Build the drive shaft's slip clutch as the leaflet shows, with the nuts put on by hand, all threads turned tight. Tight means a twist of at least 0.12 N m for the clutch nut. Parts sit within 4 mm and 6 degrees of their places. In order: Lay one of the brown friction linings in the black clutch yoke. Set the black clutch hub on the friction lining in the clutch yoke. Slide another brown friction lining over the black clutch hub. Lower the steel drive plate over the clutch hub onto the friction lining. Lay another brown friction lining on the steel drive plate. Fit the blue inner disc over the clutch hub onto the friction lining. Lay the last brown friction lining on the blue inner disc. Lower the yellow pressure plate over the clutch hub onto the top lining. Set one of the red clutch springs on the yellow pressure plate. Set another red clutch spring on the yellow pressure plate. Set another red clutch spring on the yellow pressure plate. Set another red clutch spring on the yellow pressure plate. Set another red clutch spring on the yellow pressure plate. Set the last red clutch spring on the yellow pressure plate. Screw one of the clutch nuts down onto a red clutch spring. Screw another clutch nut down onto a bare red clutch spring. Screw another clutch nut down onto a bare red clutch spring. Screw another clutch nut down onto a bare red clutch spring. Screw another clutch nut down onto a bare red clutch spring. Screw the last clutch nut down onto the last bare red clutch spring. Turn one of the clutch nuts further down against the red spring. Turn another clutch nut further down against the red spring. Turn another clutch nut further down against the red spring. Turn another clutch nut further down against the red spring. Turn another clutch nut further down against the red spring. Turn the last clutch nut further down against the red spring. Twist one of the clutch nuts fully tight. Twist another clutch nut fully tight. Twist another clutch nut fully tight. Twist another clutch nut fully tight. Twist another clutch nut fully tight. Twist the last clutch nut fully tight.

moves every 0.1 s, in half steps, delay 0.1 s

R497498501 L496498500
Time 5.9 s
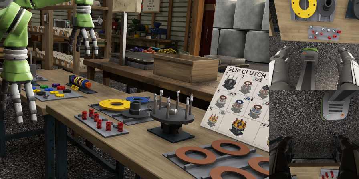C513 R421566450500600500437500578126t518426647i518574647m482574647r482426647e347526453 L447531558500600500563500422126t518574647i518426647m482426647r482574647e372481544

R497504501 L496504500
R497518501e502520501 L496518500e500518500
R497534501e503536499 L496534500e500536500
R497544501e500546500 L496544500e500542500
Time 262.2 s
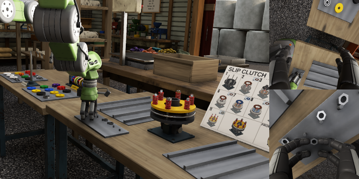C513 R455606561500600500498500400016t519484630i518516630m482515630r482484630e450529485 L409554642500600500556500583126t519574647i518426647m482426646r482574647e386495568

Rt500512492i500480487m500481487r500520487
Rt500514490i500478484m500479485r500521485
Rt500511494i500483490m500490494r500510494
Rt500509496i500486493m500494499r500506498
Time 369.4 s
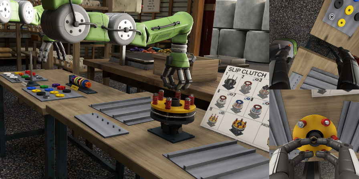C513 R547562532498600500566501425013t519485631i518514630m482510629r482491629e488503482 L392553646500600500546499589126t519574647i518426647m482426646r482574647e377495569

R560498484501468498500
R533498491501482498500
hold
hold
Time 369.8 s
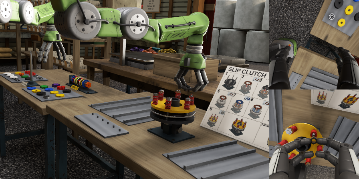C513 R555562530499600500577501436013t519485631i518514630m482510629r482491629e494500483 L392553646500600500546500589126t519574647i518426647m482426646r482574647e377495569

R497498498
R498498496501500498500
hold
hold
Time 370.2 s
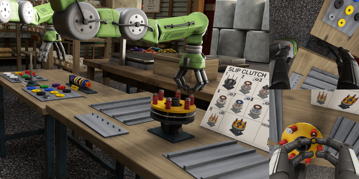C513 R555562529500600500577500436013t519485631i518514630m482510629r482491629e493501482 L392553646500600500546500589126t519574647i518426647m482426646r482574647e377495569

R498500499
R498500499
R500504500
R502510501
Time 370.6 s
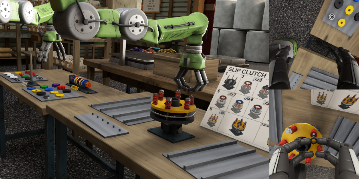C513 R555562530500600500577500436013t519485631i518514630m482510629r482491629e494501483 L392553646500600500546500589126t519574647i518426647m482426646r482574647e377495569

R501510503
R501508503
R500508500
R499510497
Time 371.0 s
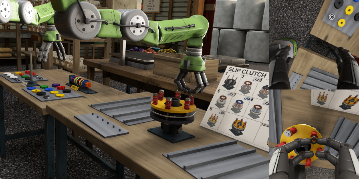C513 R556565531499600500577501436013t519485631i518514630m482510629r482491629e494502483 L392553646500600500546500589126t519574647i518426647m482426646r482574647e377495569

R499508497
R499508497
R498508496
R498508496i501496498
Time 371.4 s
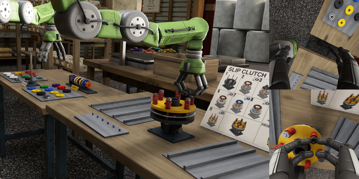C513 R556567530500600500577500436013t519485631i518514630m482510629r482491629e494503483 L392553646500600500546500589126t519574647i518426647m482426646r482574647e377495569

R498504499498504499500i501496498
R497502501498516499500i501496498
R494500506500556500500i501496498
R490500513500596500500i501496499
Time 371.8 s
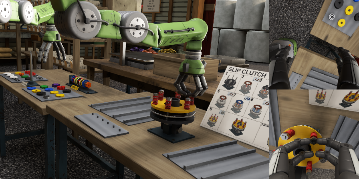C513 R555567531500600500563500422013t519485630i518514630m482510629r482491629e494504484 L392553646500600500546499589126t519574647i518426647m482426646r482574647e377495569

R491500516500614500500i501496499
R496500516500616500500i501496499
R500500516500618500500i502496498
R503500515501618498500i502496498
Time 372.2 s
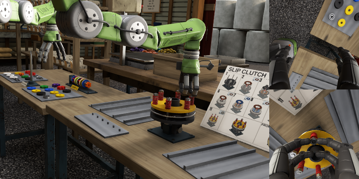C513 R554567535500600500482500402013t519485630i518514630m482510629r482491629e495506486 L392553646500600500546500589126t519574647i518426647m482426646r482574647e377495569

R508500514501618498500i502496498
R511500513500618500500i502496499
R513500510500616500500i502496499
R515498506500618500500i502496499
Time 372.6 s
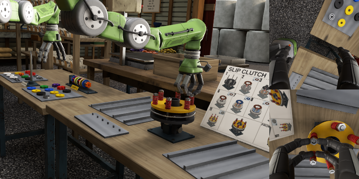C513 R557567538500600499413500451013t519485630i518514630m482510629r482491629e497508489 L392553646500600500546500589126t519574647i518426647m482426646r482574647e377495569

R516498500501618498500i502496499
R517500498501618498500i502496498
R516500493500618500500i502496498
R515500490502618501500i502496499
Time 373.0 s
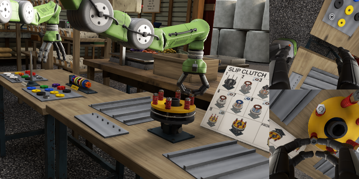C513 R560567538500600499407500537013t519485630i518514630m482510629r482491629e500508490 L392553646500600500546500589126t519574647i518426647m482426646r482574647e377495569

R512500486501618498500i502496499
R510498483501616498500i502496499
R506500481500618500500i502496499
R503500479500618500500i502496499
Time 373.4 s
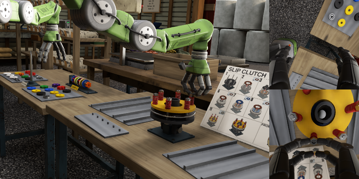C513 R563567536500600500470500595013t519485630i518514630m482510629r482491629e501509489 L392553646500600500546500589126t519574647i518426647m482426646r482574647e377495569

R498500478500618500500i502496499
R496500479500618500500i502496498
R490500481500616500500i502496498
R487500483501616498500i502496498
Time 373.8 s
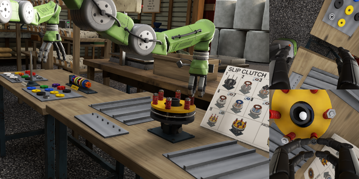C513 R563568532500600500554500584013t519485630i518514630m482510629r482491629e500513486 L392553646500600500546500589126t519574647i518426647m482426646r482574647e377495569

R485498487501618498500i502496499
R484500488500610500500i502496499
R488500493500568500500i502496499
R495500497500524500500i502496498
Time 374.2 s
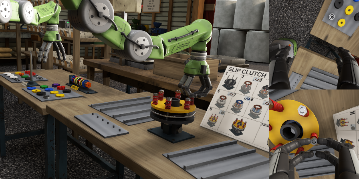C513 R560568530500600500596500526013t519485630i518515630m482510629r482491629e498517485 L392553646500600500546500589126t519574647i518426647m482426646r482574647e377495569

Ri502496498
Ri502496498
Rt500502499i502497499
R499498497500492500500t500501500i501499500
R500498500500480500500t500499500i500501500
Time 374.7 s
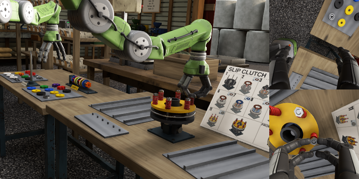C513 R560568530500600500597500525013t519485630i518514630m482510629r482491629e498517485 L392553646500600500546500589126t519574647i518426647m482426646r482574647e377495569

R505498503500444500500t500498500i500501500m500502500r500498500
R510498506500404500500t500498500i500502500m500503500r500497500
R513498510500386500500t500497500i500502500m500504500r500496500
R511498513500384500500t500496500i500504500m500506501r500493501
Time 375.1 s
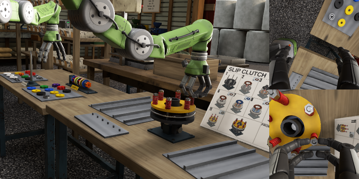C513 R562568531500600500572500570018t519483630i518517630m482512629r482489629e500514486 L392553646500600500546500589126t519574647i518426647m482426646r482574647e377495569

R506496513500384500500t500496500m500506501r500493501
R501496514500384500500t500498500i500502500m500505501r500494501
R498498515500384500500m500503501r500496501
R494498515500384500500t500501500
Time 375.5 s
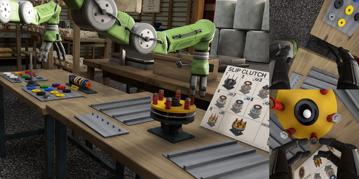C513 R563568535499600499493501600025t519479630i518520630m482518629r482482630e502510489 L392553646500600500546500589126t519574647i518426647m482426646r482574647e377495569

R490496513501384498500m500501501
R487498511500384500500
R486498508500384500500
R483498506500384500500
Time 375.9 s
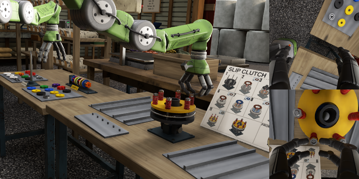C513 R562567538500600499419500559024t519480630i518520630m482519630r482481630e500508490 L392553646500600500546500589126t519574647i518426647m482426646r482574647e377495569

R480500503502384501500
R480498498500384500500
R481498494500384500500
R482498492499384502500
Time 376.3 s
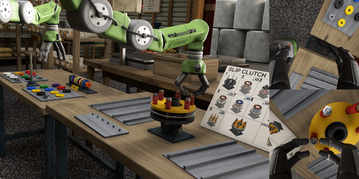C513 R558567539500600500403500476024t519480630i518520630m482519631r482481630e497509489 L392553646500600500546500589126t519574647i518426647m482426646r482574647e377495569

R484498488499384502500
R488498484500384500500
R490500481500384500500
R493498480500384500500
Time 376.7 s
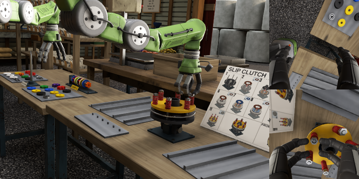C513 R555568536500600500456500410024t519480630i518520630m482519631r482481630e495509487 L392553646500600500546500589126t519574647i518426647m482426646r482574647e377495569

R497498480500384500500
R502498480499384502500
R504500481499384502500
R507500483500392500500
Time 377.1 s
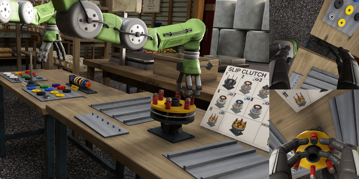C513 R555567532500600499540499408024t519480630i518520630m482519631r482481630e494507484 L392553646500600500546500589126t519574647i518426647m482426646r482574647e377495569

R504498489500432500500
hold
R498498499500496500500
hold
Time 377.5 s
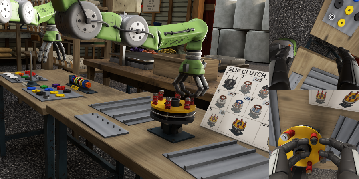C513 R556567531500600499574500432024t519480630i518520630m482519631r482481630e494506484 L392553646500600500546500589126t519574647i518426647m482426646r482574647e377495569

hold
hold
hold
R499498497502502501500t500505500i500495500m500495500r500504500
hold
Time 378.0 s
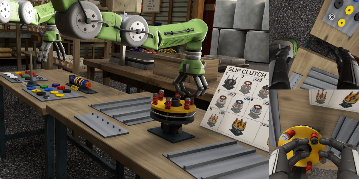C513 R556567531500600500573500432022t519481630i518519630m482519631r482481630e494506484 L392553646500600500546500589126t519574647i518426647m482426646r482574647e377495569

R497498498500508500500r500505500
R496498500500518500500t500501499i500497499m500497499r500503499
R494500506500556500500t500506496i500489494m500489494r500511494
R491500511500594500500t500512492i500480487m500481487r500518488
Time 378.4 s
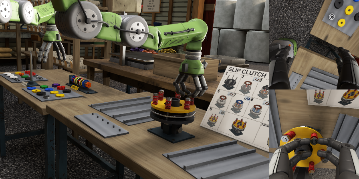C513 R555568532500600500558500418014t519485630i518515630m482512629r482487629e494506484 L392553646500600500546500589126t519574647i518426647m482426646r482574647e377495569

R492498514500612500500m500482488r500517489
R496496516501616498500t500511495i500482491m500490496r500510496
R500496516499616497500t499508497i500487494m500494499r500506499
R503496515500614500500t499506498i500490496m500497500r500502501
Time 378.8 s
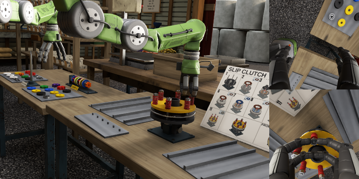C513 R555568535500600500477500403011t519487630i518514630m482505626r482494626e495509486 L392553646500600500546500589126t519574647i518426647m482426646r482574647e377495569

R505498515500616500500t500504498i500492497m500500501r500500501
R509498512500616500500t500503499i500494498m500502501r500498502
R511500509500616500500t500502499i500495498m500503501r500497502
R513500505501616498500t500501499i500496498m500504501r500496501
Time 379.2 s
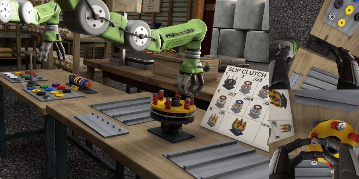C513 R557568538499600500411499455013t518486630i518515631m482507628r482492628e497509489 L392553646500600500546500589126t519574647i518426647m482426646r482574647e377495569

R515500502498616499500i500497498r500496501
R514500499500614500500m500503501r500497501
R515500495501616498500t500501500i500498499m500502501r500498501
R514500492500616500500i500499500m500502501r500498501
